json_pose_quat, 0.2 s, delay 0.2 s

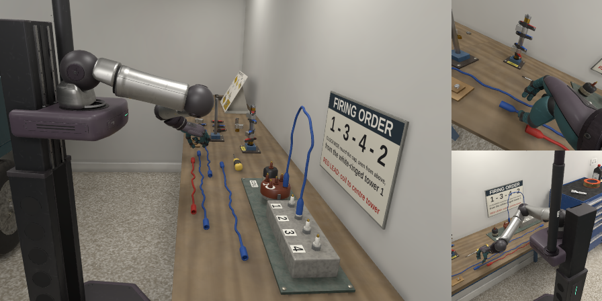R 358 435 866, 11 34 -93, 97 18 18, 30, tips 15 24 124, 23 69 126, 6 69 125, -10 40 66, -22 39 59. Base. Camera 525 -989 1329, -3 95 -32, 100 5 5
{"arm": {"position": [0.358, 0.435, 0.866], "rotation": [0.064, -0.618, -0.764, -0.171], "gripper": 0.030, "thumb": [0.015, 0.024, 0.124], "index": [0.023, 0.069, 0.126], "middle": [0.006, 0.069, 0.125], "ring": [-0.010, 0.040, 0.066], "little": [-0.022, 0.039, 0.059]}, "base": [0.000, 0.000, 0.000]}

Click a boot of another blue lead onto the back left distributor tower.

{"arm": {"position": [0.357, 0.437, 0.855], "rotation": [0.085, -0.626, -0.755, -0.177], "ring": [-0.010, 0.040, 0.065], "little": [-0.021, 0.039, 0.059]}}
